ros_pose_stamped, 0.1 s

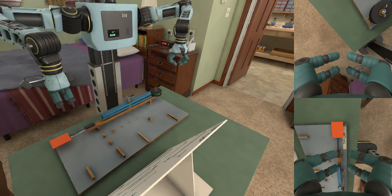R 357 -420 946, 3 -1 -100, -100 2 -3, 20, tips 19 -18 109, 19 18 109, -19 18 109, -19 -18 109. L 384 226 958, 0 1 -100, -66 -75 0, 13, tips 19 14 109, 19 -14 109, -19 -15 109, -19 15 109. Base. Camera 883 -506 1274, -60 59 -54, 68 73 3
right_pose: {position: {x: 0.3569, y: -0.4204, z: 0.9457}, orientation: {x: -0.700, y: 0.714, z: -0.013, w: 0.007}}
right_gripper: {position: 0.0199}
right_thumb: {thumb_x: 0.0186, thumb_y: -0.0184, thumb_z: 0.1087}
right_index: {index_x: 0.0186, index_y: 0.0177, index_z: 0.1090}
right_middle: {middle_x: -0.0186, middle_y: 0.0181, middle_z: 0.1089}
right_ring: {ring_x: -0.0186, ring_y: -0.0182, ring_z: 0.1089}
left_pose: {position: {x: 0.3841, y: 0.2260, z: 0.9579}, orientation: {x: -0.935, y: 0.354, z: 0.002, w: 0.002}}
left_gripper: {position: 0.0125}
left_thumb: {thumb_x: 0.0185, thumb_y: 0.0144, thumb_z: 0.1088}
left_index: {index_x: 0.0186, index_y: -0.0143, index_z: 0.1089}
left_middle: {middle_x: -0.0186, middle_y: -0.0146, middle_z: 0.1092}
left_ring: {ring_x: -0.0186, ring_y: 0.0146, ring_z: 0.1087}
base: {forward: 0.0000, left: 0.0000, turn_left: 0.000}

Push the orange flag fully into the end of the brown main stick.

right_pose: {position: {x: 0.3552, y: -0.4222, z: 0.9570}, orientation: {x: -0.700, y: 0.714, z: -0.009, w: 0.005}}
right_gripper: {position: 0.0207}
right_index: {index_x: 0.0186, index_y: 0.0179, index_z: 0.1092}
right_middle: {middle_x: -0.0186, middle_y: 0.0181, middle_z: 0.1088}
right_ring: {ring_x: -0.0186, ring_y: -0.0183, ring_z: 0.1088}
left_pose: {position: {x: 0.3847, y: 0.2259, z: 0.9577}, orientation: {x: -0.935, y: 0.354, z: 0.002, w: 0.001}}
left_gripper: {position: 0.0128}
left_thumb: {thumb_x: 0.0185, thumb_y: 0.0136, thumb_z: 0.1087}
left_index: {index_x: 0.0186, index_y: -0.0145, index_z: 0.1089}
left_middle: {middle_x: -0.0186, middle_y: -0.0148, middle_z: 0.1093}
left_ring: {ring_x: -0.0186, ring_y: 0.0148, ring_z: 0.1089}
base: {forward: 0.0000, left: -0.0002, turn_left: 0.000}
